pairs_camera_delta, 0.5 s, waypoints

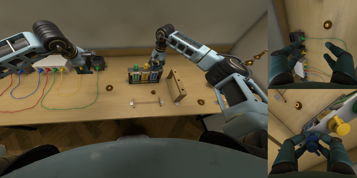R 150 -155 622, 0 53 85, -83 -47 29, 8, tips 19 -12 130, 19 12 130, -19 13 130, -19 -14 130. L -255 -132 494, -2 12 99, 5 99 -11, 66, tips 19 41 131, 19 -42 131, -19 -42 131, -19 41 131. Base. Camera 600, 0 -53 -85

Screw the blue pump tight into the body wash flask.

R: position x=+0 y=-1 z=+0 rotation rx=-0.1 ry=-12.5 rz=-20.3 grip=+20 thumb thumb_x=-1 thumb_y=-11 thumb_z=+1 index index_x=+0 index_y=+10 index_z=+0 middle middle_x=+0 middle_y=+10 middle_z=+1 ring ring_x=+0 ring_y=-9 ring_z=+1 | L: position x=+0 y=+0 z=+0 grip=-1 thumb thumb_x=+0 thumb_y=+1 thumb_z=+0 middle middle_x=+0 middle_y=+0 middle_z=+0 ring ring_x=+0 ring_y=+0 ring_z=+0 | base forward=+0 left=+0 turn_left=+0.0
